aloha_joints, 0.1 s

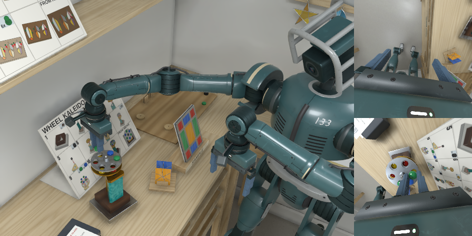R joints 85 50 -69 52 77 -101 -2, 557 -478 246, 0 0 -100, 3 -100 0, 21. L joints 103 8 -81 87 -77 102 -99, 415 -31 339, 0 0 -100, 0 -100 0, 110. Torso joints 453. Base. Camera 1119 415 1145, -58 -55 -60, -72 69 6
[1.800, 0.148, -1.407, 1.523, -1.350, 1.774, -1.726, 1.00, 1.491, 0.878, -1.211, 0.903, 1.340, -1.770, -0.034, 0.19, 0.453, 0.000, 0.000, 0.000]

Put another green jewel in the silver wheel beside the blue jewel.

[1.800, 0.148, -1.407, 1.522, -1.350, 1.775, -1.726, 1.00, 1.467, 0.894, -1.206, 0.931, 1.344, -1.755, -0.023, 0.13, 0.453, 0.000, 0.000, 0.000]
